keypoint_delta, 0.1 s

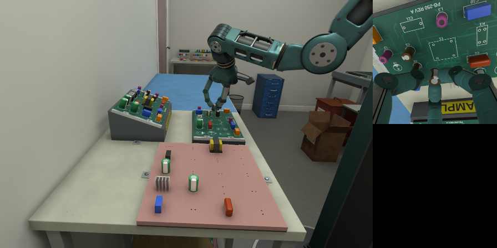R 114 242 744, -17 98 12, -71 -4 -70, 11, tips 0 -14 152, 11 7 152, -12 7 152. Base. Camera 1100, 1 40 92, 100 -3 0

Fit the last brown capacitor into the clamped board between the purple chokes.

R482498548515503476539506485t500507497i490494494m509495495
